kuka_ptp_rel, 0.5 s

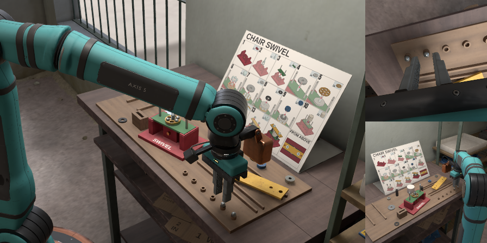R joints 53 -2 110 0 72 -45, 407 -451 64, 1 0 -100, 14 99 0, 24. Camera -212 -989 757, 57 63 -52, 74 -67 0

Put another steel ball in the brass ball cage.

PTP_REL {A1 0.03, A2 0.50, A3 1.25, A4 -0.07, A5 -1.51, A6 -0.22}
GRIP(20.7)
